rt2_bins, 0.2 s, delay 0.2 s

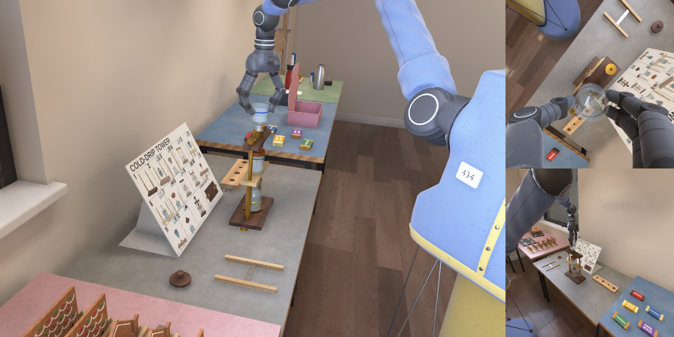R 389 -630 382, -1 0 -100, 100 -8 -1, 49, tips 0 -36 176, 15 35 178, -15 36 178. Base. Camera 1035 493 744, -45 -80 -40, -88 47 6

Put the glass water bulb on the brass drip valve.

0 128 128 125 128 128 128 197 128 119 130 128 134 129 128 135 129 128 128 128
